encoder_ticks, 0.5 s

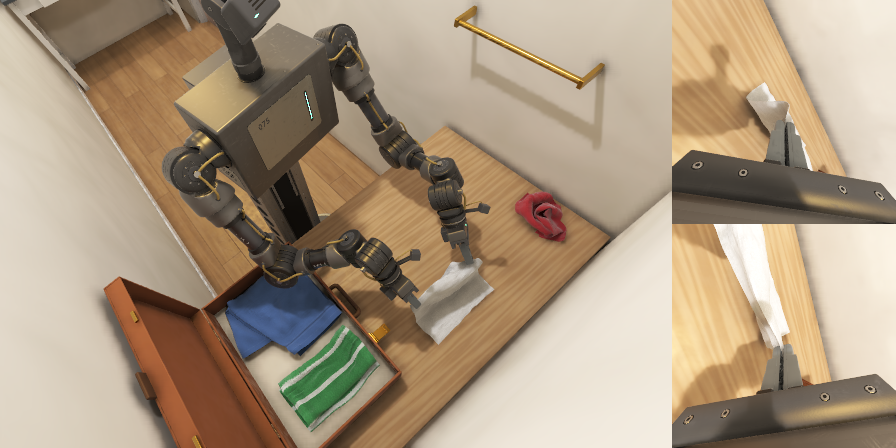R joints 27 1 -40 99 41 -87 99, 610 -86 925, 60 7 -80, 80 -19 58, 2. L joints 27 5 -14 93 -44 -69 -81, 652 116 920, 64 -23 -73, 37 -74 57, 2. Torso joints 810. Base. Camera 749 -359 1927, -41 28 -87, 74 66 -14
2353,2064,1592,3170,2517,1061,3180,2,2358,2110,1883,3109,1542,1265,1129,2,810,0,0,2048

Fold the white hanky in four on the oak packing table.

2273,2001,1680,3119,2492,1010,3117,3,2295,2103,1908,3088,1475,1244,1156,3,810,0,0,2048
